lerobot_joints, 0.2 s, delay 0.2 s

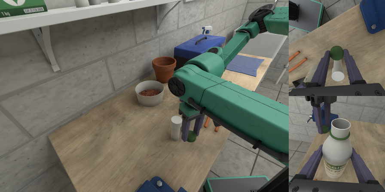R joints 90 96 -126 123 -19 16 -102, 437 -173 151, 56 68 -47, 77 -63 0, 63. L joints 79 7 -77 60 -105 95 164, 473 -43 125, 0 0 -100, 92 38 0, 34. Torso joints 838. Camera 594 224 500, 4 -79 -61, -100 1 -8
{"right_j1.pos": 89.6, "right_j2.pos": 96.3, "right_j3.pos": -126.5, "right_j4.pos": 123.1, "right_j5.pos": -19.3, "right_j6.pos": 15.6, "right_j7.pos": -101.6, "right_grip.pos": 79, "left_j1.pos": 79.2, "left_j2.pos": 6.7, "left_j3.pos": -77.0, "left_j4.pos": 60.2, "left_j5.pos": -105.2, "left_j6.pos": 94.8, "left_j7.pos": 164.1, "left_grip.pos": 43, "t1.pos": 838.0}

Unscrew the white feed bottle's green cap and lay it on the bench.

{"right_j1.pos": 81.4, "right_j2.pos": 99.1, "right_j3.pos": -106.9, "right_j4.pos": 117.3, "right_j5.pos": -35.6, "right_j6.pos": 13.6, "right_j7.pos": -71.2, "right_grip.pos": 72, "left_j1.pos": 72.8, "left_j2.pos": 8.0, "left_j3.pos": -80.0, "left_j4.pos": 57.3, "left_j5.pos": -108.6, "left_j6.pos": 86.9, "left_j7.pos": 164.1, "left_grip.pos": 0, "t1.pos": 838.1}
